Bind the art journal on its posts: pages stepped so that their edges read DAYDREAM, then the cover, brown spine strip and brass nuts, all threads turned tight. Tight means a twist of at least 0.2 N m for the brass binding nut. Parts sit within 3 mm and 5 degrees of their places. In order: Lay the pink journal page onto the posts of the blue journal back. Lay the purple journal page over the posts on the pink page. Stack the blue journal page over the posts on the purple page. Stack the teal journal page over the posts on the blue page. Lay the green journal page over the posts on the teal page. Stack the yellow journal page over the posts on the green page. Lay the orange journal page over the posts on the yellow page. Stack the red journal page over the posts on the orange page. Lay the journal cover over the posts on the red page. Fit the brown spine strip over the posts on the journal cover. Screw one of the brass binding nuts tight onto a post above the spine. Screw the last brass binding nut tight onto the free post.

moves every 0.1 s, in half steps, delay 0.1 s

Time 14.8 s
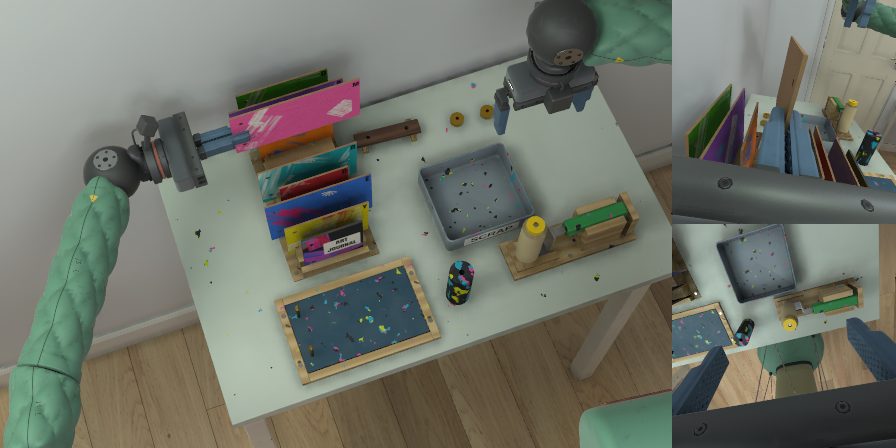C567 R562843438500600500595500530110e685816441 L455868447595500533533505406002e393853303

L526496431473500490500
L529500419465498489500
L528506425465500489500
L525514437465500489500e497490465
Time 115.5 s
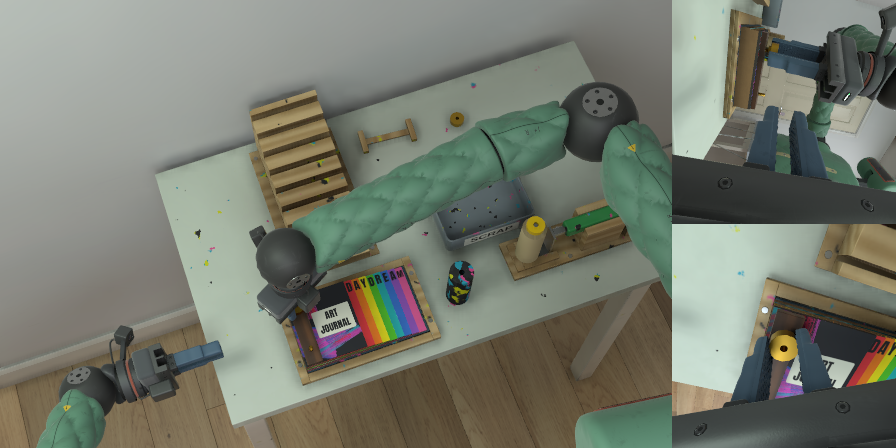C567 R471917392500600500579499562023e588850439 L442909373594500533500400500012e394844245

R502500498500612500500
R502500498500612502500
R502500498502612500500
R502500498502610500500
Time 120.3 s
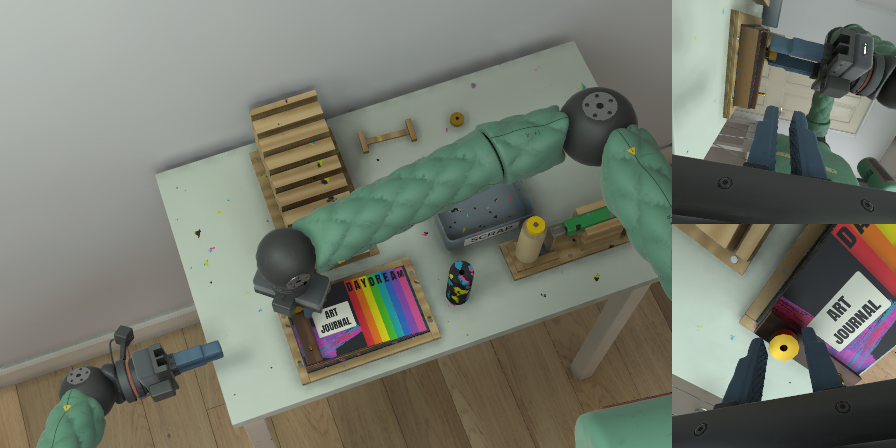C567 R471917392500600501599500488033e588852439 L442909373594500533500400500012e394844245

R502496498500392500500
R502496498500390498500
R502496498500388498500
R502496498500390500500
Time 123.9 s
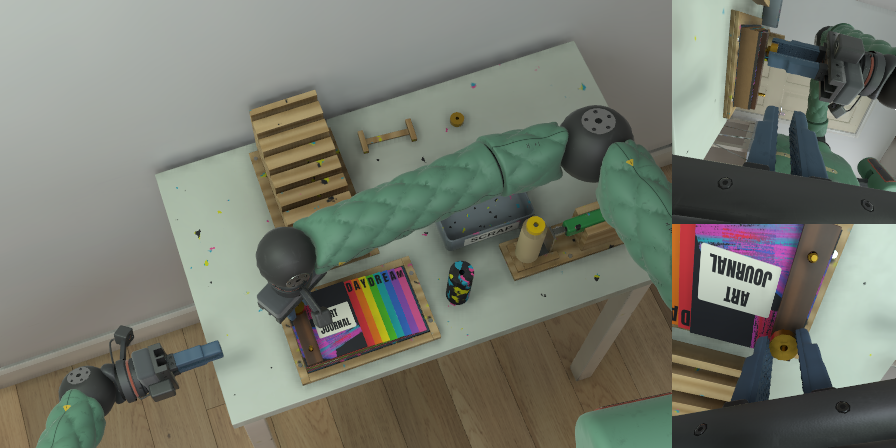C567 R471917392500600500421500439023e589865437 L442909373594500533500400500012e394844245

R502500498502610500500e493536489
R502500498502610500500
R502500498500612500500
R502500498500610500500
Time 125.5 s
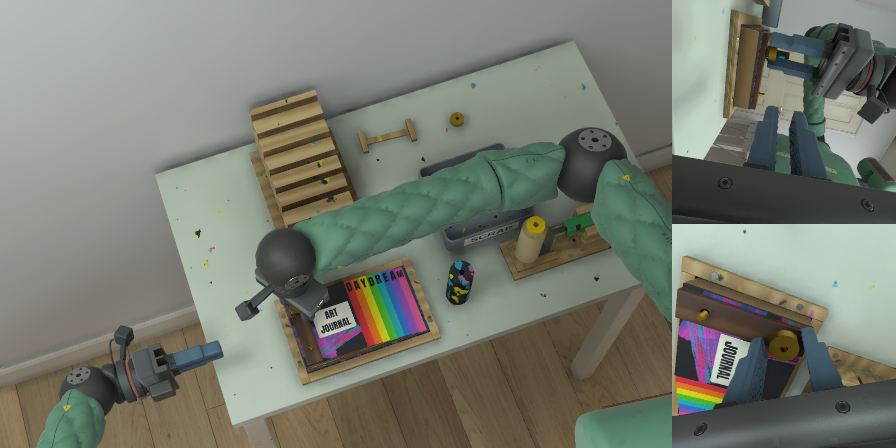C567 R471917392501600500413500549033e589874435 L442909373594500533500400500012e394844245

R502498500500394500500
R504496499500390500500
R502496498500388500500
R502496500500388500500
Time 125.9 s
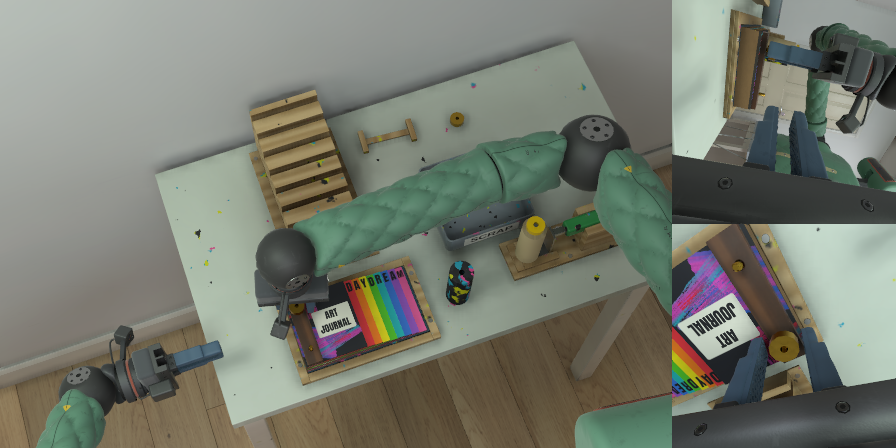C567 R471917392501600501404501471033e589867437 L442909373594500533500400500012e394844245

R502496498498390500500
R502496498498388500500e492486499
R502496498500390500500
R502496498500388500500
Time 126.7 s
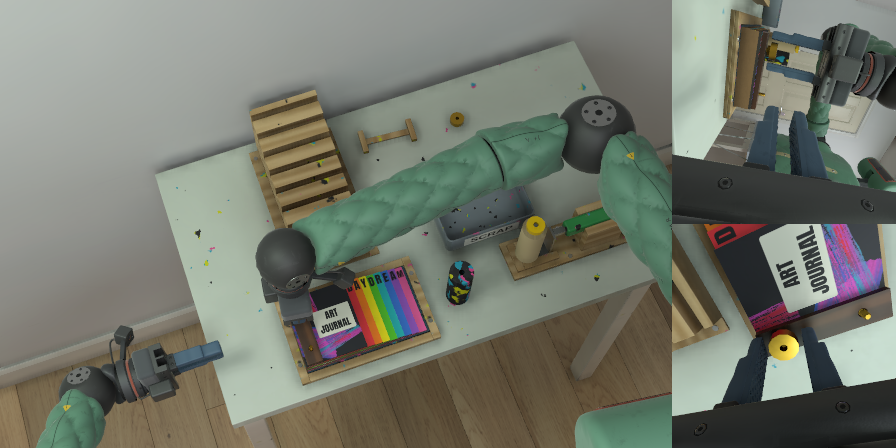C567 R471917392500600501539501408033e588857438 L442909373594500533500400500012e394844245

R502498498498390500500
R502498500500388500500
R502496498500388500500
R502496498500390500500
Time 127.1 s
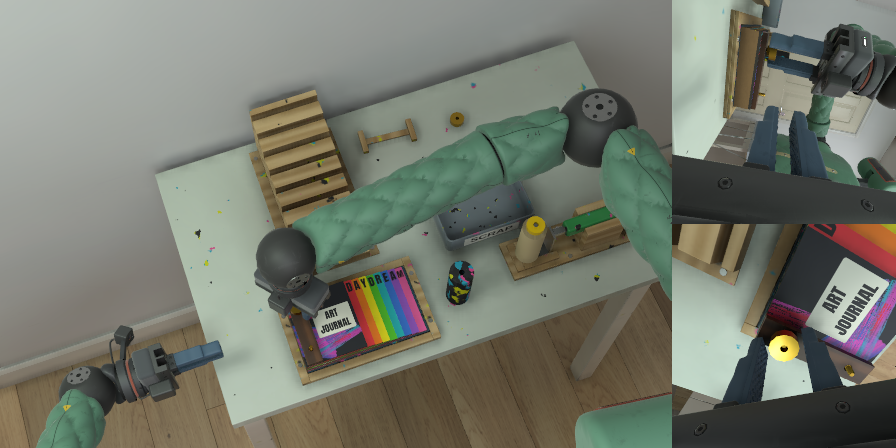C567 R471917392500600500595500467033e588853439 L442909373594500533500400500012e394844245

R502496498500390500500
R502496498500390500500e492498497
R502496498500390500500
R502496498500390498500
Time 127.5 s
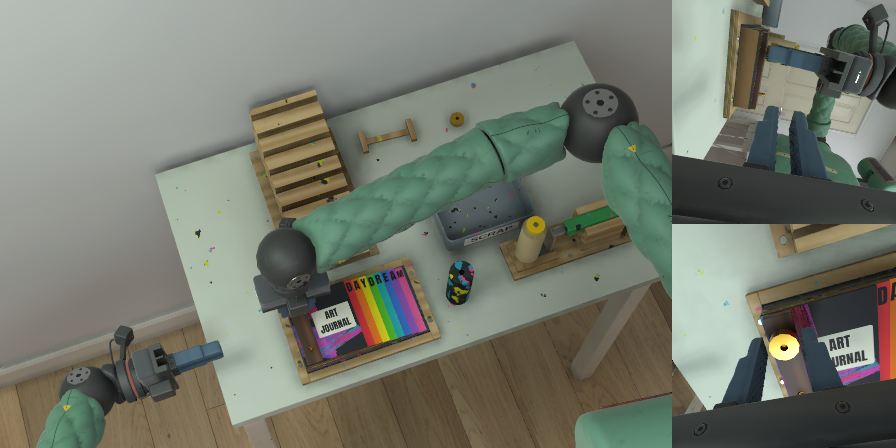C567 R471917392500600500588500548033e588850439 L442909373594500533500400500012e394844245

R502496498500390498500
R502498498500392500500
R502498500498388500500
R502496500500396500500
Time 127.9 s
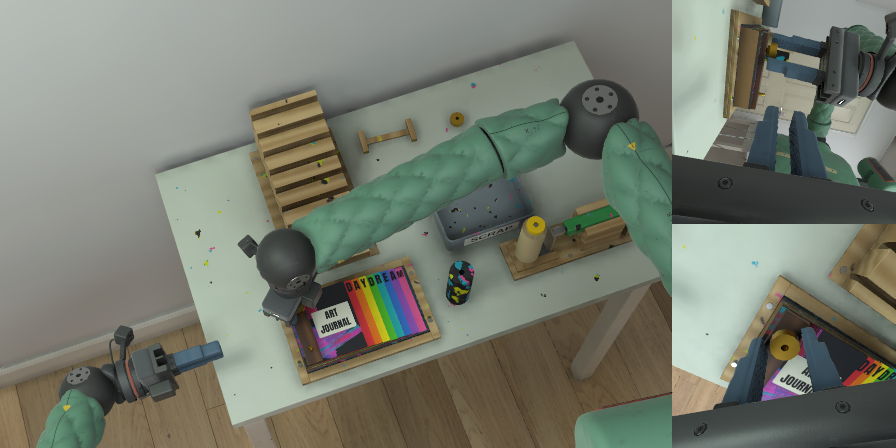C567 R471917392500600500523500597033e587847439 L442909373594500533500400500012e394844245

R502496498500436500500
R504496499500478500500
hold
R502496498500500500467
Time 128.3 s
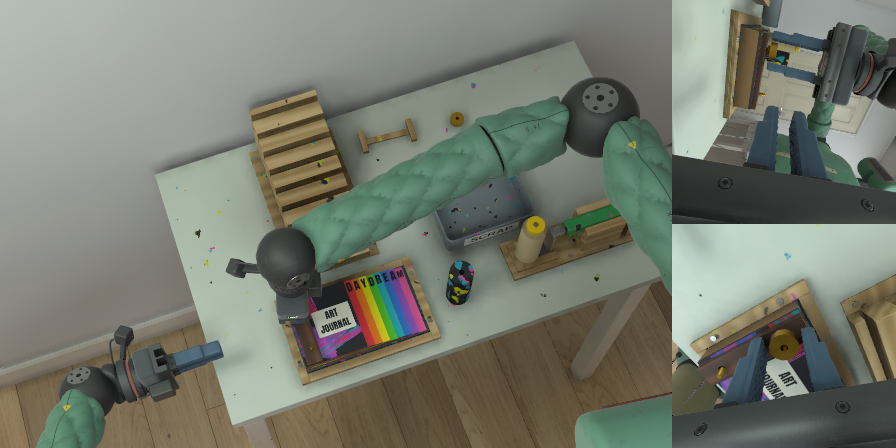C567 R471917392500600500494500600033e588846439 L442909373594500533500400500012e394844245

hold
hold
hold
R502498498500508500500
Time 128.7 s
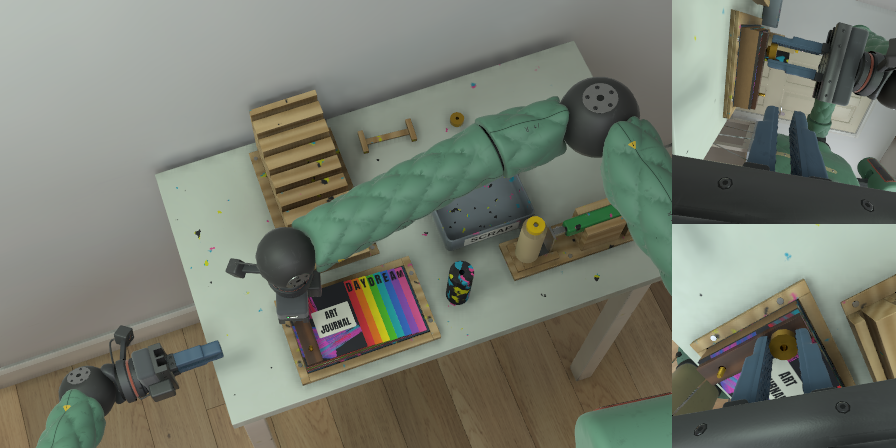C567 R471917392500600500494500600023e587846439 L442909373594500533500400500012e394844245

R502498498500546500500
R502498498500588500500
R502500498502608500500
R502500500502612500500
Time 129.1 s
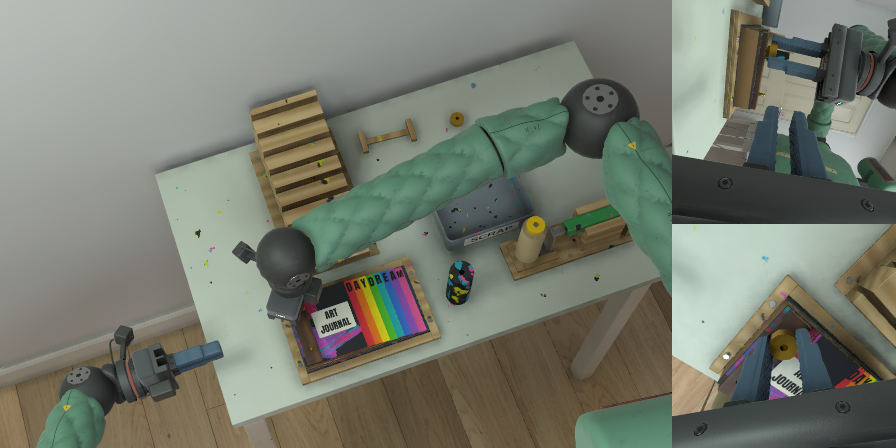C567 R471917392501600500548500588023e587848439 L442909373594500533500400500012e394844245

R502500500502610500500e495526495
R502500500502610500500
R502500498502610500500
R502500498502612500500
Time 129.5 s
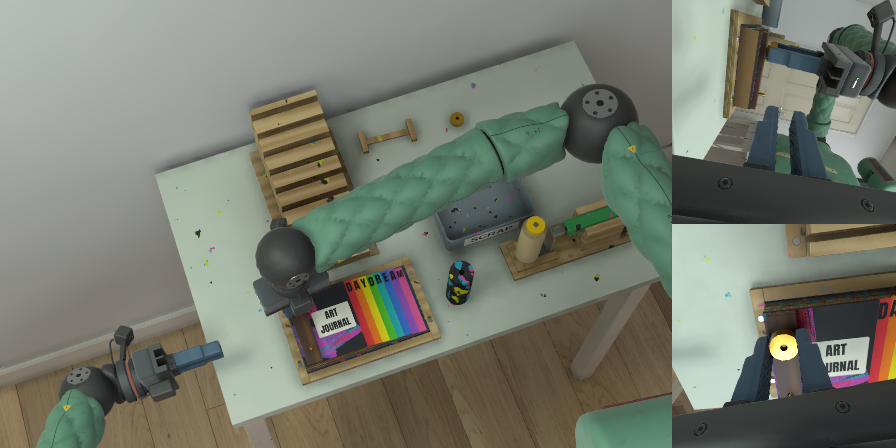C567 R471917392501600500597499524023e588851439 L442909373594500533500400500012e394844245

R502500498502612500500
R502500498502612502500
R502500498502612502500
R502500498502612500500
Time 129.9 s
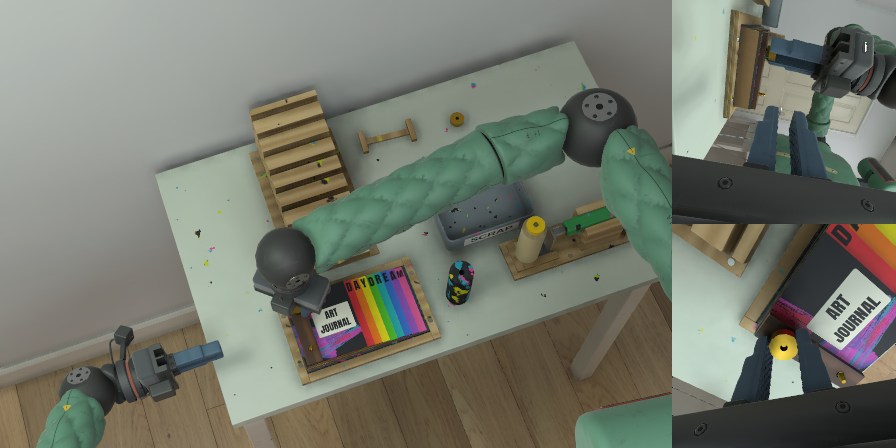C567 R471917392501600500583500444023e588854439 L442909373594500533500400500012e394844245

R502500498500610500500
R502500498502610502500
R502500498502612502500
R502500498502612502500
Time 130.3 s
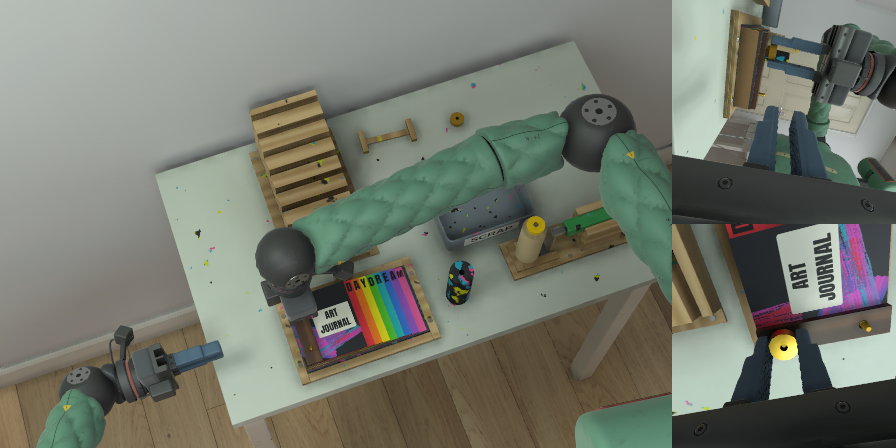C567 R471917392501600500514500401023e588858438 L442909373594500533500400500012e394844245

R502500498502612500500
R502500498500612500500e493534491
R502500498502612500500
R504500499502612500500
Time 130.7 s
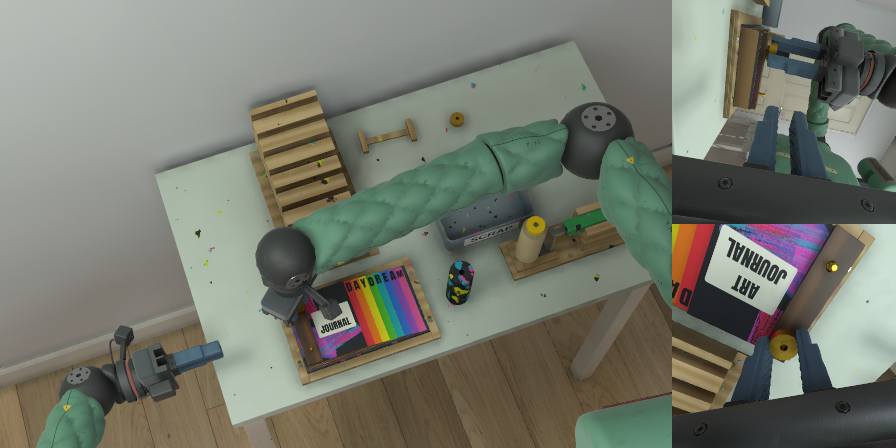C567 R471917392501600500436501423023e589863437 L442909373594500533500400500012e394844245

R502500498502612500500
R502500498502610500500
R502500498502612500500e494540487
R502500498500612500500
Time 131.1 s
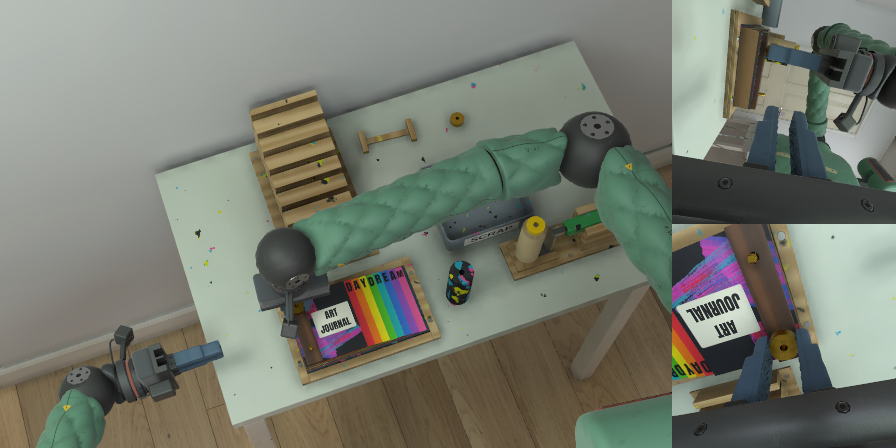C567 R471917392501600500400501496023e589870436 L442909373594500533500400500012e394844245

R502500498500610502500
R502500498502602502500
R502500498502564500500
hold
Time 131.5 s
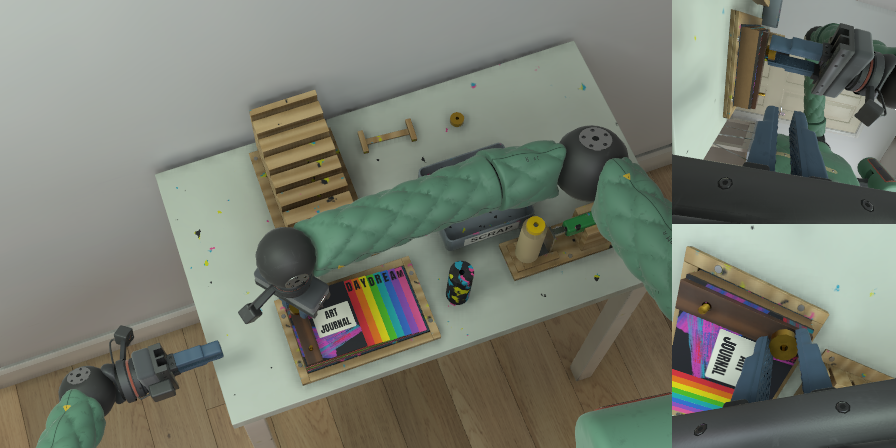C567 R471917392501600501421500561023e589875434 L442909373594500533500400500012e394844245

hold
hold
R502500498500500500510
hold
hold
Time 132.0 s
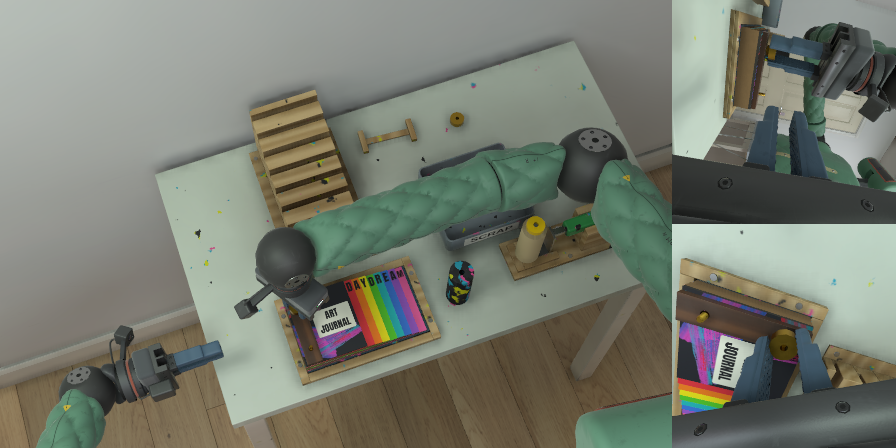C567 R471917392501600500422500562033e589876434 L442909373594500533500400500012e394844245

R502496498
R502496498500474502500
R502496498500430500500
R502496498500400500500
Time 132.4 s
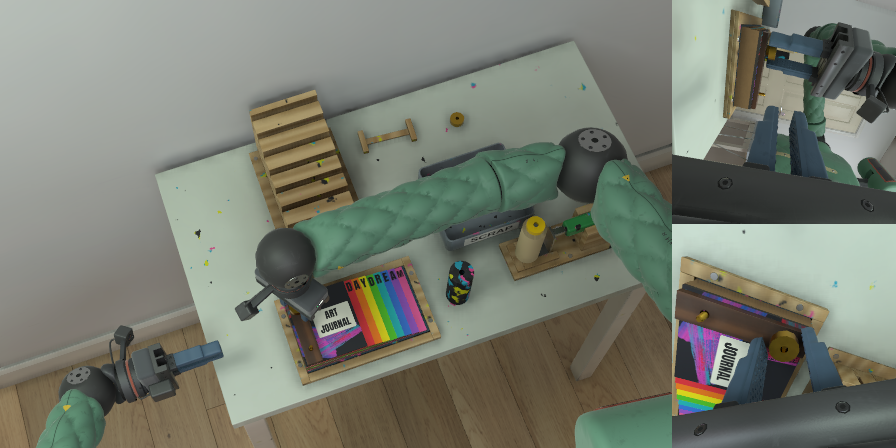C567 R471917392500600500413500550033e589874435 L442909373594500533500400500012e394844245

R502496498500390500500
R504496499500388500500
R502496498500390500500
R502496500500390500500
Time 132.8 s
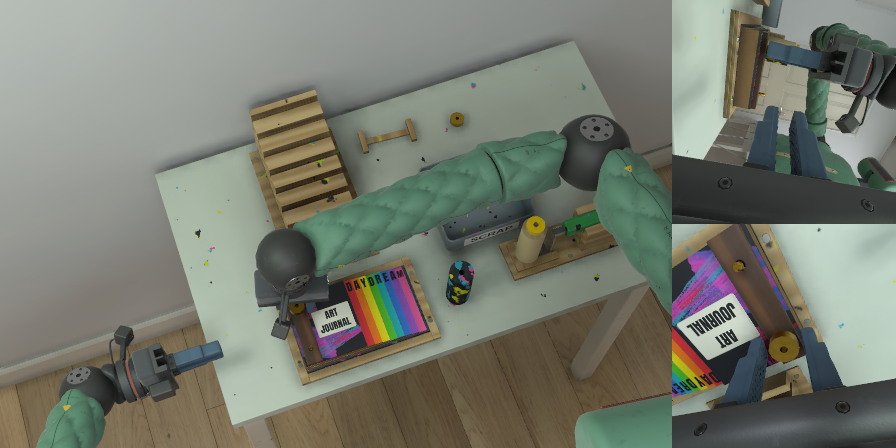C567 R471917392501600501404501470033e589866437 L442909373594500533500400500012e394844245

R502496498498390500500
R502496498498390500500
R502496498500390500500
R502496500500390500500
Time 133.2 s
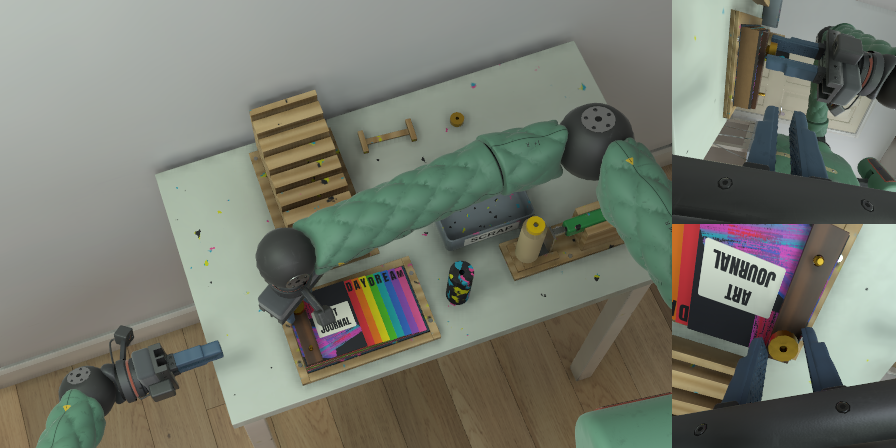C567 R471917392501600500458500409033e588860438 L442909373594500533500400500012e394844245

R502496498500388500500e492488499
R502498498500388500500
R502498498500392500500
R502496498500390500500
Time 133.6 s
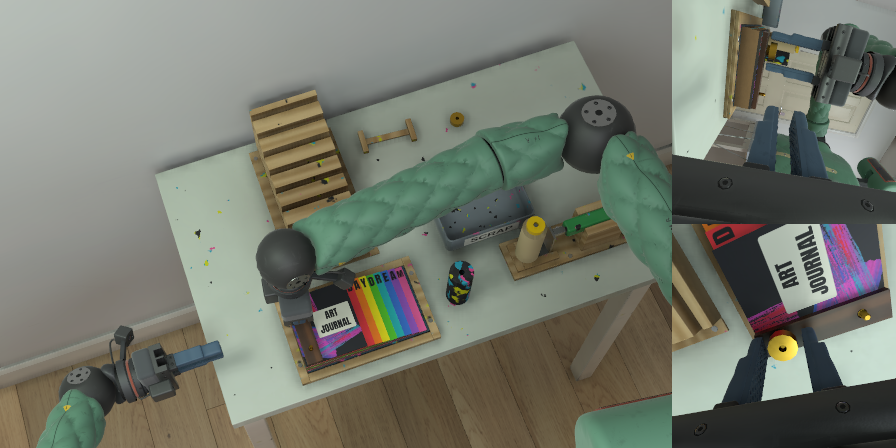C567 R471917392500600501539501408033e588856438 L442909373594500533500400500012e394844245

R502496498498388500500
R502496498498388500500
R502496500500390500500
R502496500500388500500
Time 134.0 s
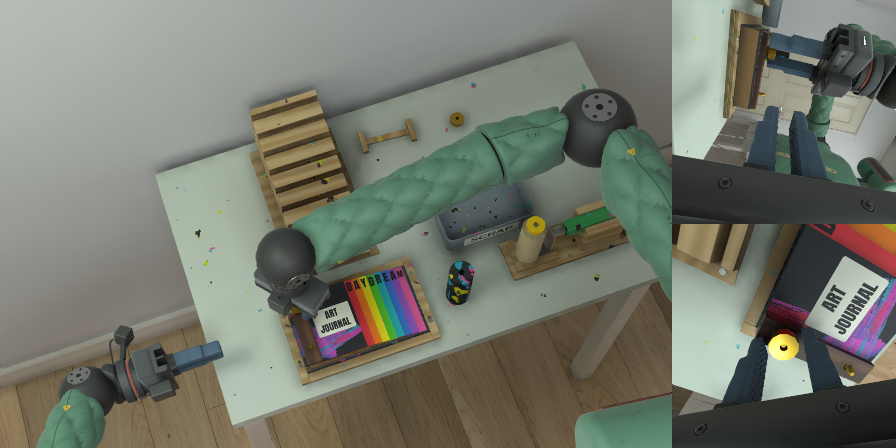C567 R471917392500600500594500467033e588852439 L442909373594500533500400500012e394844245

R502496498500388500500
R504498499500392500500
R504496499500390500500
R502496498500388500500
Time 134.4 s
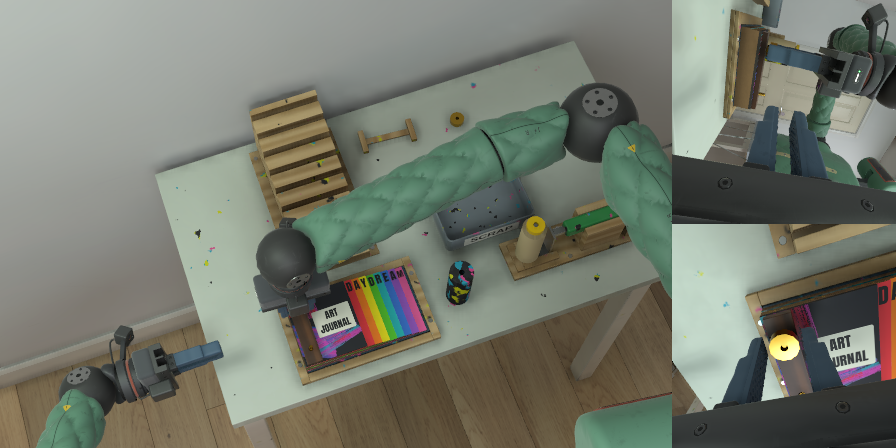C567 R471917392500600500588500548033e588849439 L442909373594500533500400500012e394844245

R502496498500390500500
R502498498500390498500
R502498498500388498500
R502496498500414500500
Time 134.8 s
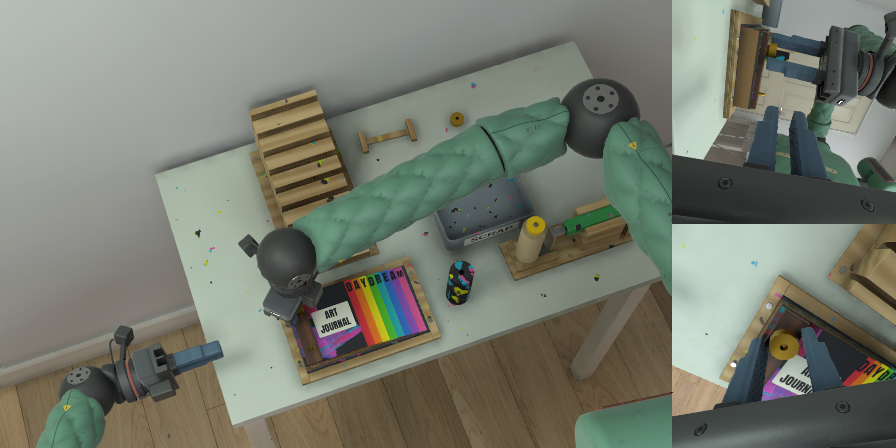C567 R471917392501600501523499597033e587846439 L442909373594500533500400500012e394844245

R502496500500460500500
hold
R502496498
R502496498500500500467
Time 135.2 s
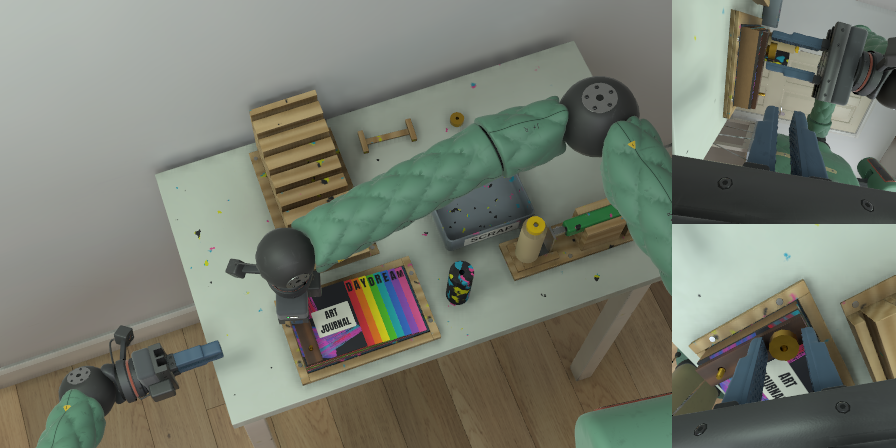C567 R471917392501600501494500600033e587846439 L442909373594500533500400500012e394844245

hold
hold
hold
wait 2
R502498498500526502500
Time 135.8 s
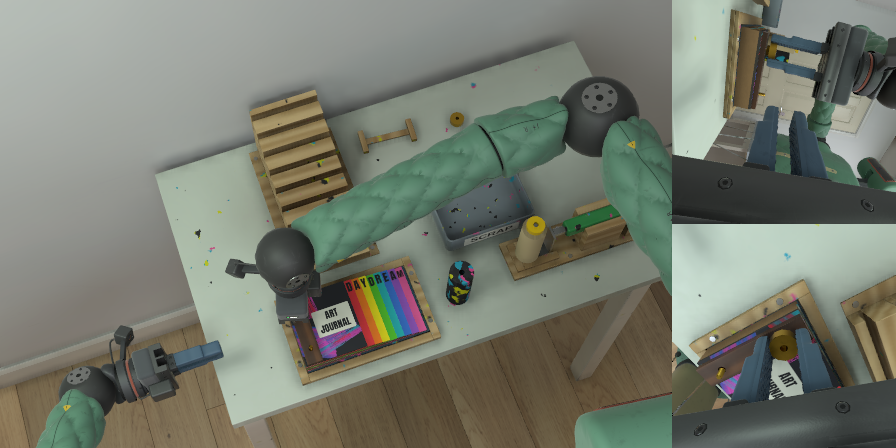C567 R471917392501600500494500600023e587846439 L442909373594500533500400500012e394844245

R502498498500570502500
R502498498500600502500e493524495
R502498498500610502500
R502498498502610502500
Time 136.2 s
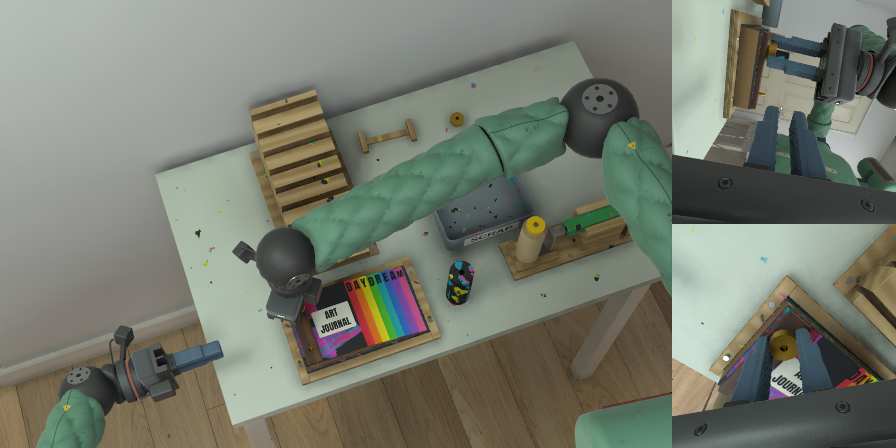C567 R471917392501600500547500588023e587849439 L442909373594500533500400500012e394844245

R502498498502612500500
R502498498500610500500
R502498498500612502500
R502498498502610500500
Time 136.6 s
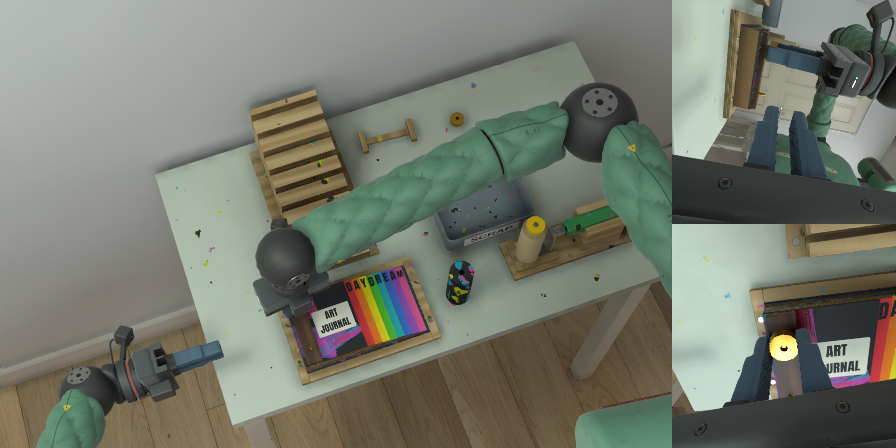C567 R471917392501600500597499523023e588851439 L442909373594500533500400500012e394844245

R502498498502610500500
R502498498502612502500
R502498498502610502500
R502498498502610502500e493530493
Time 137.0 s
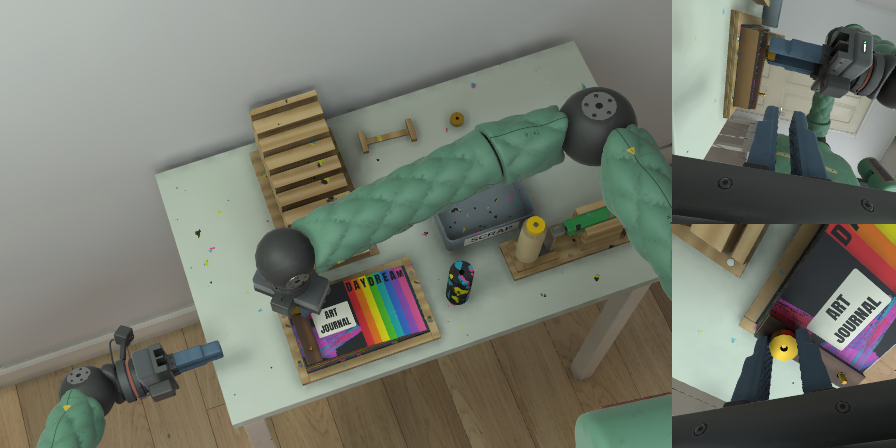C567 R471917392501600500583500444023e588854439 L442909373594500533500400500012e394844245

R502498498502610502500
R502498498502610502500
R502498498502610500500
R502498498502610500500
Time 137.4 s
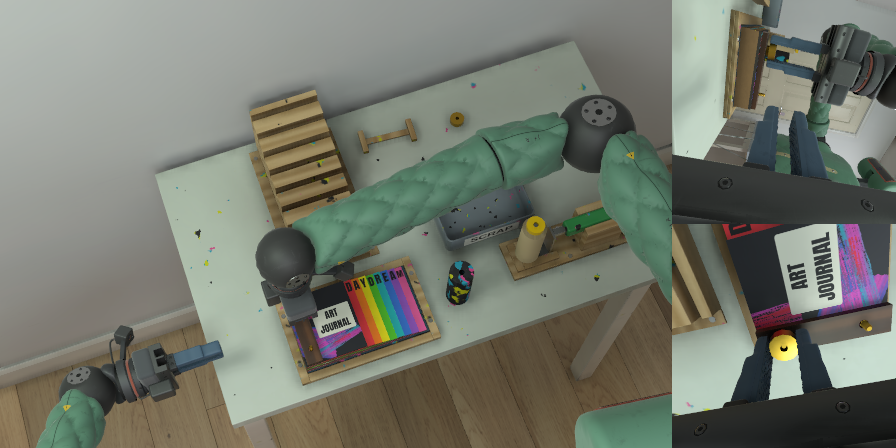C567 R471917392501600500514500401023e588859438 L442909373594500533500400500012e394844245

R502498498502612500500
R502498498502610500500
R504498501502608500500
R504498501502608500500
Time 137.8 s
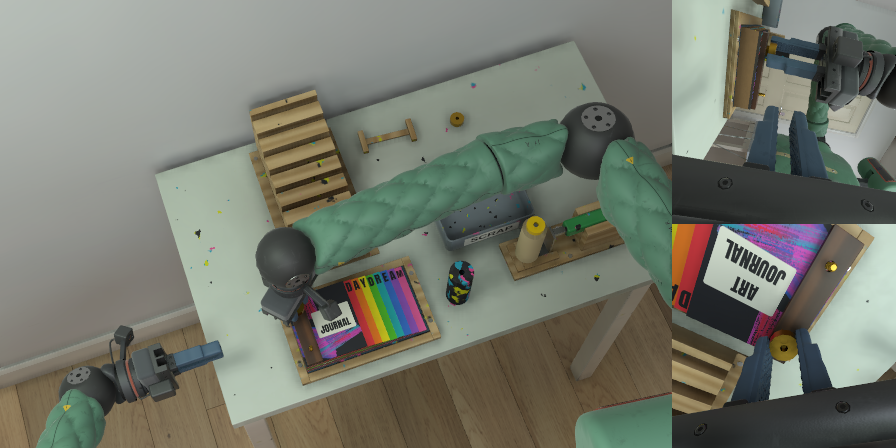C567 R471917392500600500436500423023e589864437 L442909373594500533500400500012e394844245

R502498498502612500500
R502498498502610500500
R502498498502610500500e492538487
R502498498502608500500
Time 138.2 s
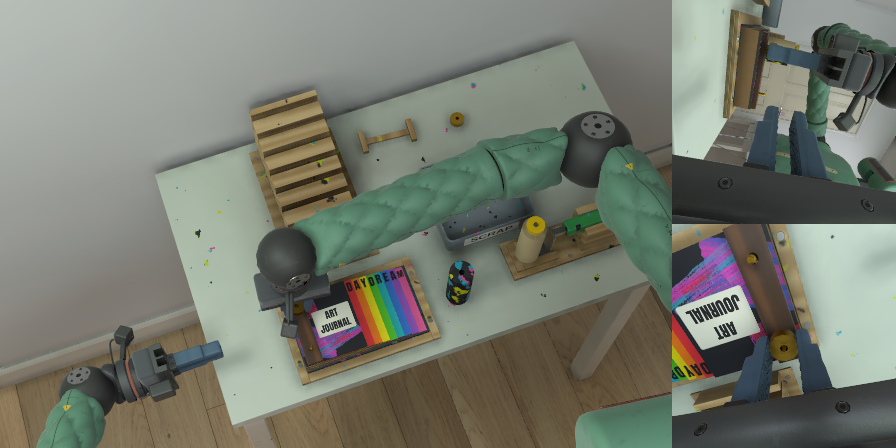C567 R471917392500600500400500496023e589870436 L442909373594500533500400500012e394844245

R502498498502612500500
R502498498500586500500
R502498498500542500500
R502498498500510500500
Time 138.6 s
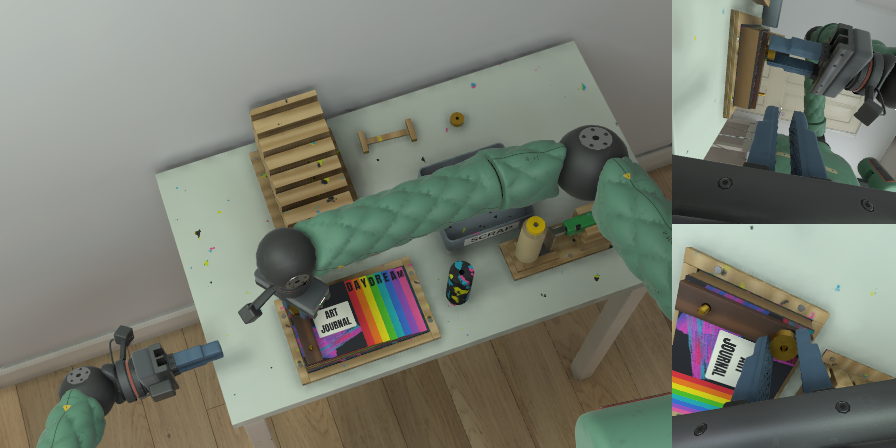C567 R471917392501600500421500561023e589875435 L442909373594500533500400500012e394844245

hold
hold
R502498498500500500510
hold
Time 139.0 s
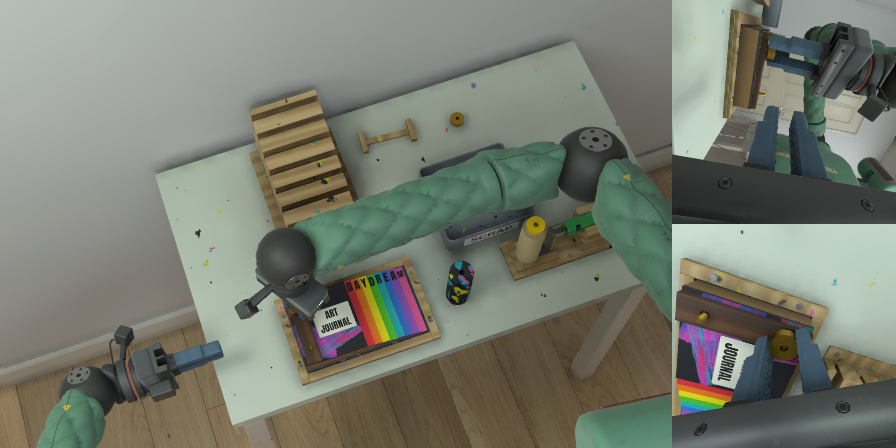C567 R471917392501600500422500562031e589875435 L442909373594500533500400500012e394844245

hold
hold
R502496498500474500500
R502496498500430500500
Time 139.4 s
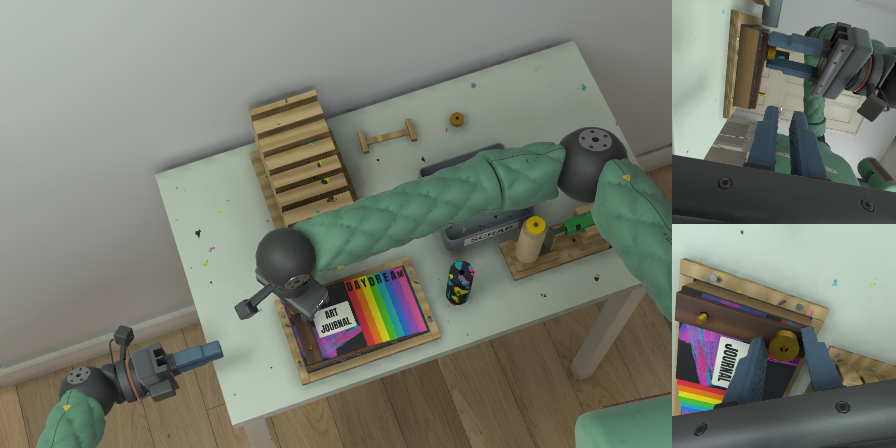C567 R471917392501600500417501556033e589875435 L442909373594500533500400500012e394844245

R502496498500402500500
R502496498500390500500
R502496498500388500500
R502498500500390500500
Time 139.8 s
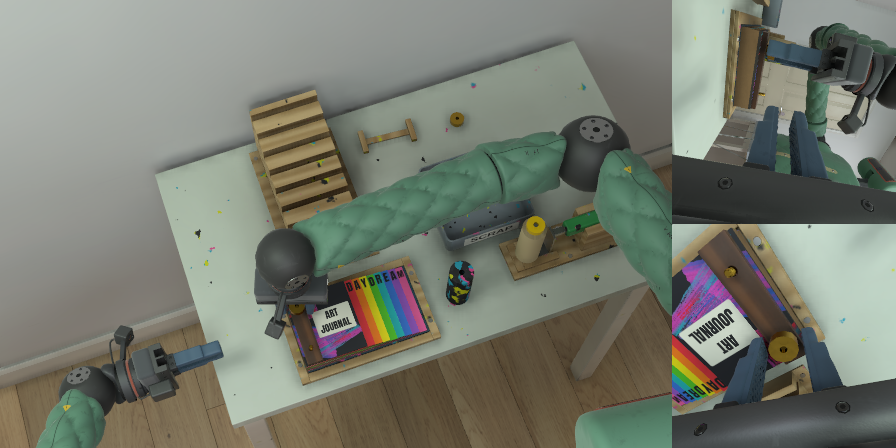C567 R471917392501600501402501481033e589868436 L442909373594500533500400500012e394844245

R502496500498388500500
R504496499498390500500
R502496498500392500500
R502496498500390500500
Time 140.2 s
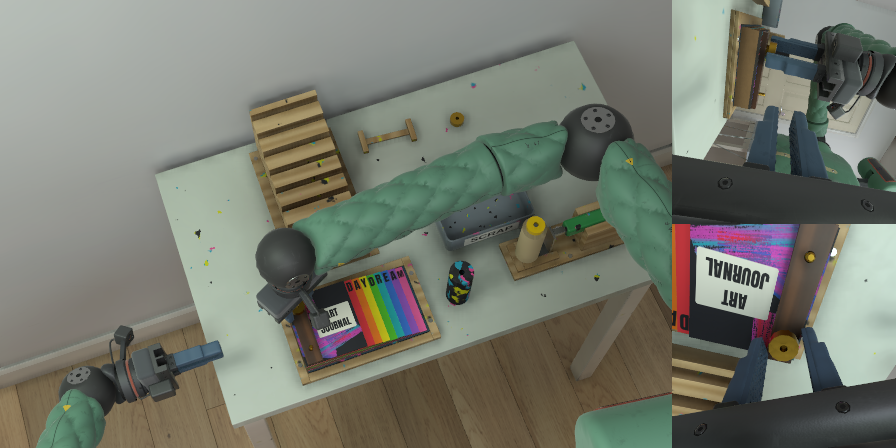C567 R471917392501600501449501414033e588861438 L442909373594500533500400500012e394844245

R502496498500390500500
R502496498498388500500
R502496498498388500500
R502496500500388500500
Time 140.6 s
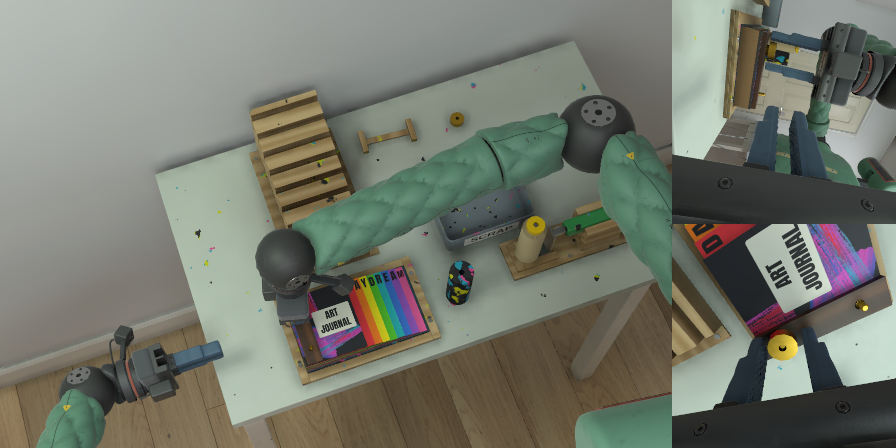C567 R471917392501600500529500404033e588856438 L442909373594500533500400500012e394844245

R502498498500388500500e490494497
R502498498498390500500
R502496498498390500500
R502496498500390500500
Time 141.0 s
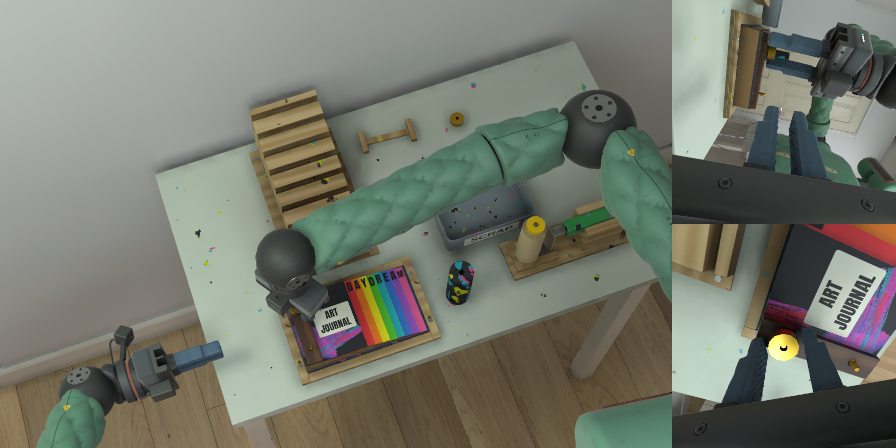C567 R471917392501600500590499457033e588853439 L442909373594500533500400500012e394844245

R502496498500390500500
R502496498500390500500
R502496500500388500500
R502496498500388500500
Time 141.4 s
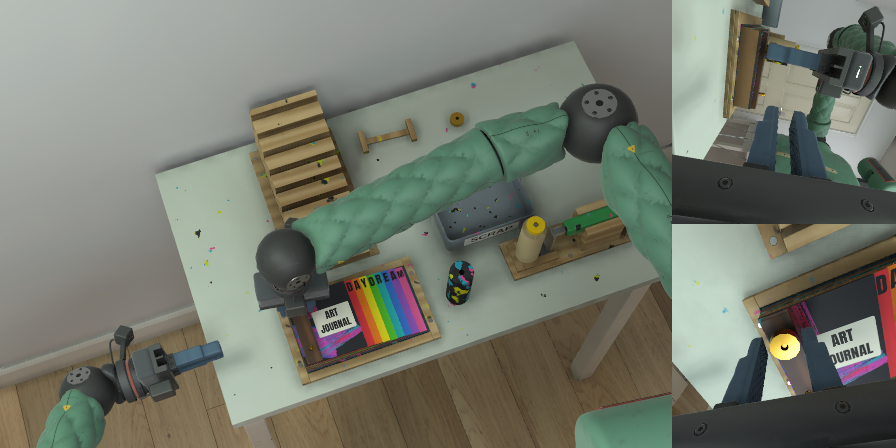C567 R471917392500600501592499539033e588850439 L442909373594500533500400500012e394844245

R502496498500390500500
R502498498500390500500
R504498499500390498500
R504496499500388498500
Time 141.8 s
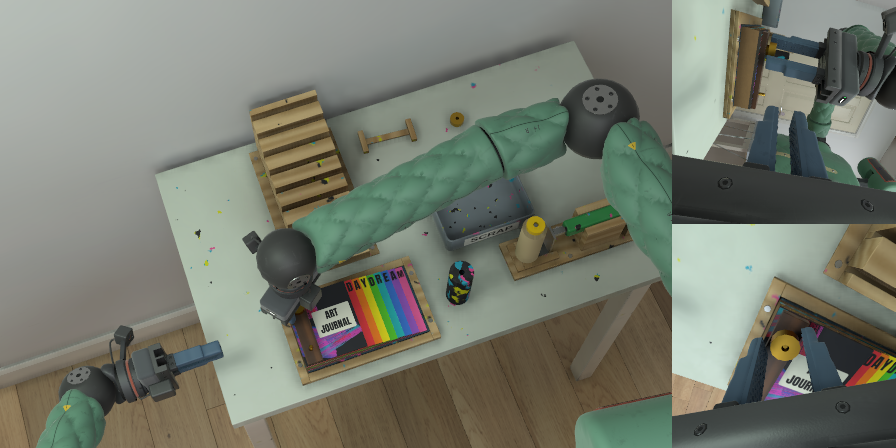C567 R471917392500600501534499594033e587847439 L442909373594500533500400500012e394844245

R502496498500412500500
R502496500500460500500
R502496500500490500500
hold
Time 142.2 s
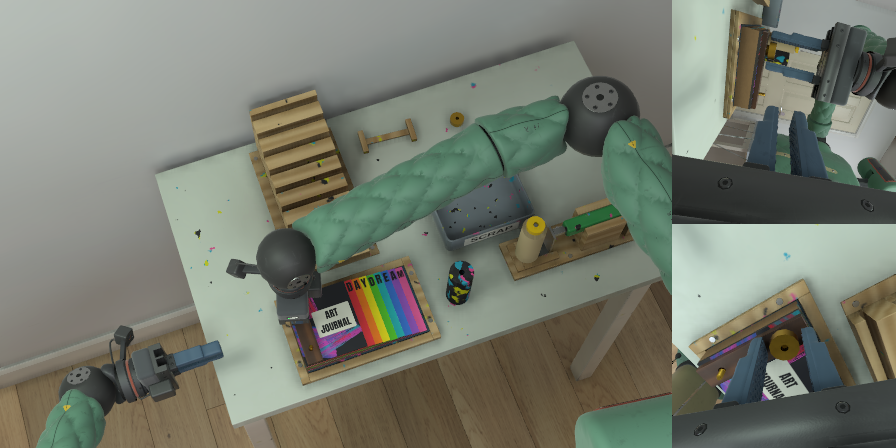C567 R471917392500600501494499600033e587846439 L442909373594500533500400500012e394844245

R502498498500500500467
hold
hold
R502496498
hold
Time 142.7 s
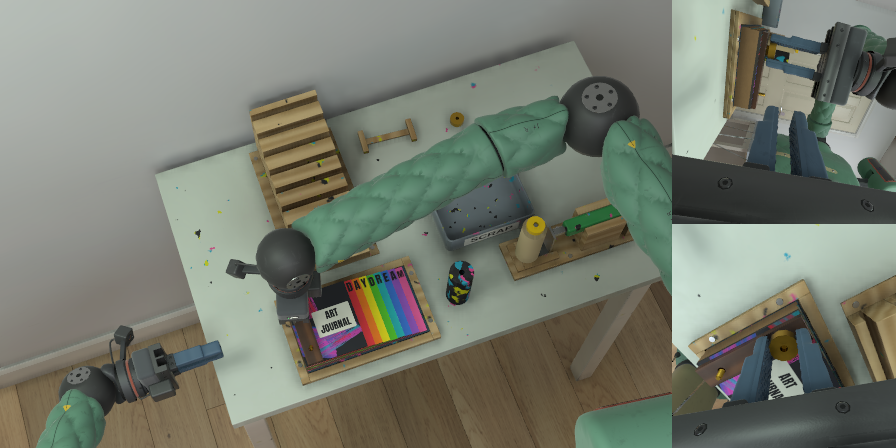C567 R471917392501600501494499600023e587846439 L442909373594500533500400500012e394844245

hold
R502496498500524500500
R502498498500566500500
R502498498500596502500
R502498498500602502500e493526495
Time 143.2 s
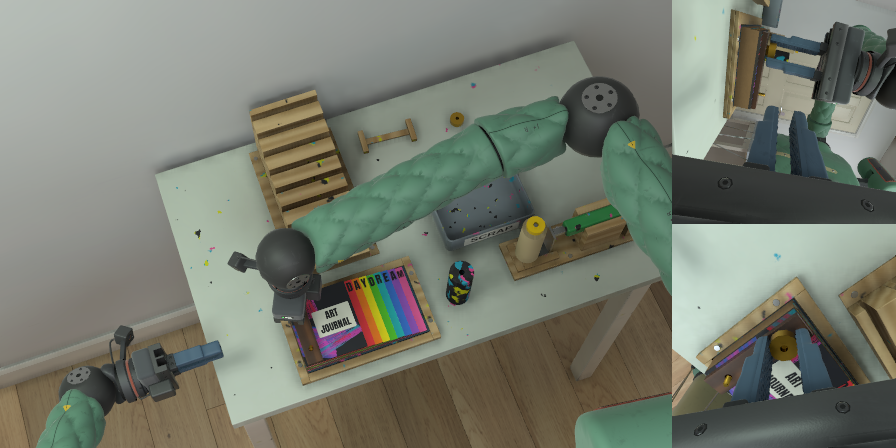C567 R471917392501600500526499597023e587847439 L442909373594500533500400500012e394844245

R502498498500606502500
R502498498500604502500
R502498498500606500500
R502498498502606500500
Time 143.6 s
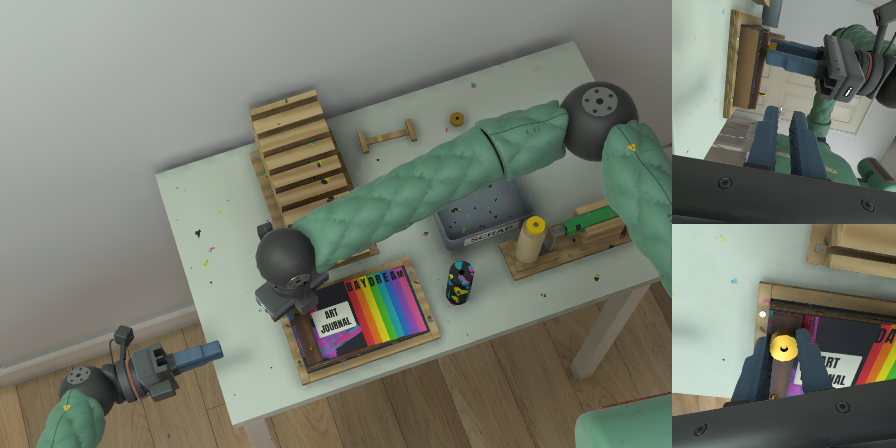C567 R471917392501600500587499549023e588850439 L442909373594500533500400500012e394844245

R502498498502604500500
R502498498502604502500
R502498498502604502500
R502498498500602502500
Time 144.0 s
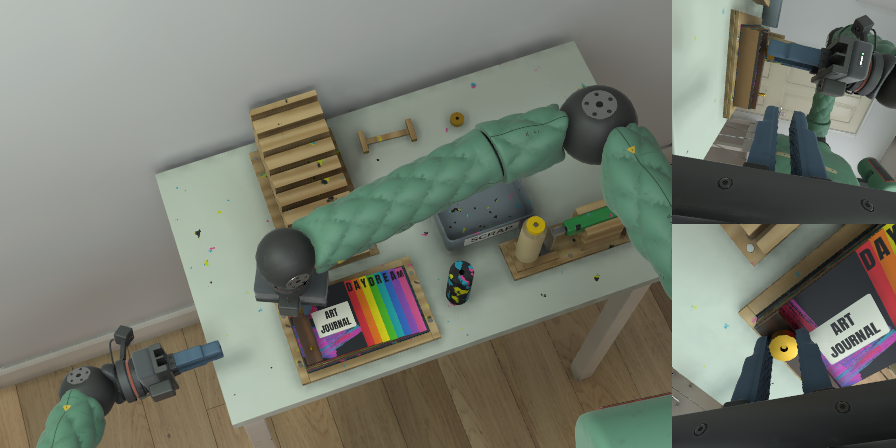C567 R471917392501600500596499472023e588853439 L442909373594500533500400500012e394844245

R502498498500604502500
R502498498502606500500
R502498498502606500500e493528493
R502498498502604502500
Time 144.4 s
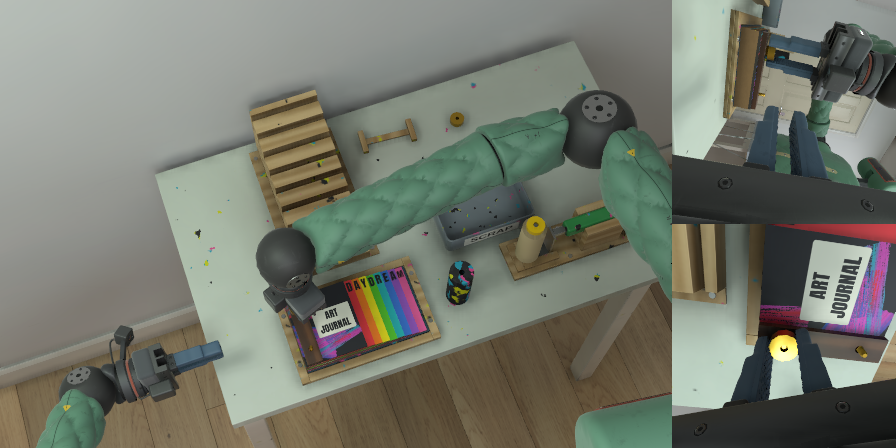C567 R471917392501600500548500412023e588857438 L442909373594500533500400500012e394844245

R502498498502582502500
R502498500502540500500
hold
R502498498502502500500
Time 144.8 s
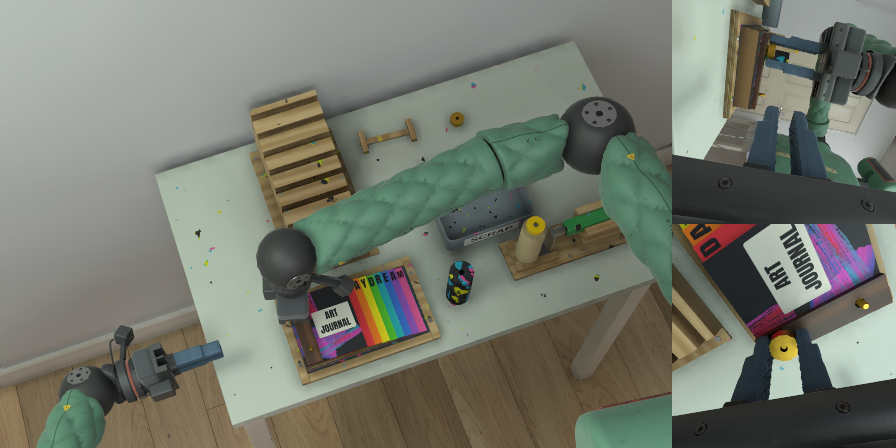C567 R471917392500600500504500400023e588859438 L442909373594500533500400500012e394844245

hold
hold
R502498498500542500500
R502498498502584500500
R502498498502600500500
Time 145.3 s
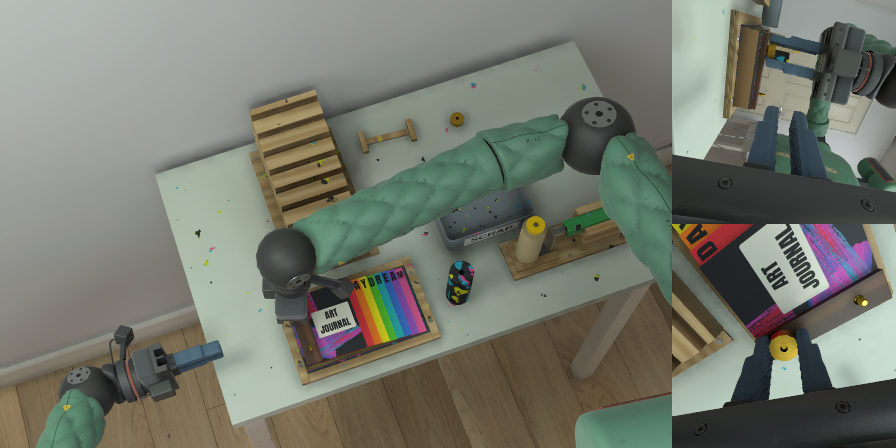C567 R471917392500600500483500401023e589860438 L442909373594500533500400500012e394844245

R502498498502602500500
R502498498500602500500
R502498498500602502500
R502498498502602502500
